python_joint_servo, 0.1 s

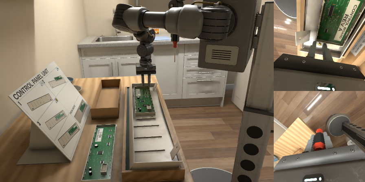R joints 133 44 -125 128 -69 23 72, 420 -310 280, -1 0 -100, -99 -11 1, 28. L joints 94 -2 -116 94 -64 3 127, 466 10 65, -1 0 -100, 84 54 -1, 22. Torso joints 774. Base. Camera -97 1034 516, 48 -79 -38, -86 -51 -3
right.servo_j([2.329, 0.768, -2.190, 2.233, -1.209, 0.394, 1.258])
right.gripper.move(0.028)
left.servo_j([1.640, -0.028, -2.020, 1.636, -1.113, 0.049, 2.223])
left.gripper.move(0.022)
torso.move(0.774)
base.move(0.000, 0.000, 0.000)

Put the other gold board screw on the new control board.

right.servo_j([2.330, 0.768, -2.190, 2.234, -1.210, 0.395, 1.259])
right.gripper.move(0.000)
left.servo_j([1.639, -0.027, -2.019, 1.636, -1.114, 0.048, 2.229])
left.gripper.move(0.018)
